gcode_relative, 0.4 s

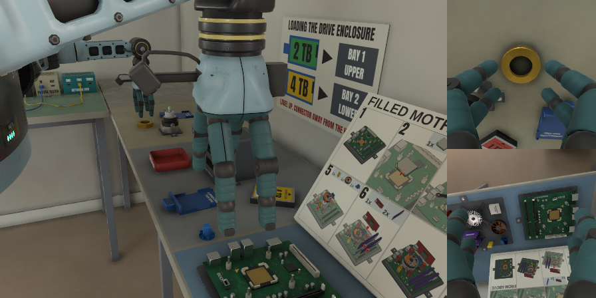R 420 -374 1073, 0 0 -100, 0 100 0, 112, tips 19 -66 131, 19 66 131, -19 66 131, -19 -66 131. L 370 601 879, 0 -1 -100, -15 99 -1, 49, tips 19 32 130, 19 -33 131, -19 -33 131, -19 32 131. Base. Camera 329 -697 1248, 24 90 -38, 97 -25 2

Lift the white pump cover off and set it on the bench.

T2 G91 G1 X44.8 Y-33.0 Z51.2 A0.0 B0.0 C0.0 S51.9
T2 M100 (thumb) -1.1 1.9 1.0
